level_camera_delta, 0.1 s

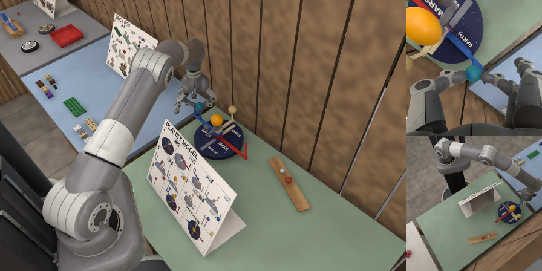R -111 980 1045, -1 100 0, -99 -1 10, 27, tips 0 -28 158, 30 95 176, 0 22 160, -30 95 176. Base. Camera 1881, -7 75 66, 100 9 0

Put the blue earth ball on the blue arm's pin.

R500498499500500500505t500497500m500503500r500500500
